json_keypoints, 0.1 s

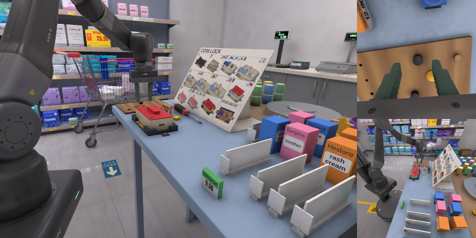R 353 432 51, 0 0 -100, -94 -34 0, 43. Base. Camera 370 -440 266, 14 93 -33, 99 -14 3
{"arm": {"points": [353.6, 432.0, 171.4, 383.2, 442.6, 51.3, 323.6, 421.4, 51.4]}, "base": [0.0, 0.0, 0.000]}

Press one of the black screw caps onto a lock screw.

{"arm": {"points": [352.0, 431.7, 149.6, 375.1, 440.0, 29.6, 328.7, 423.5, 29.7]}, "base": [0.1, 0.0, 0.000]}
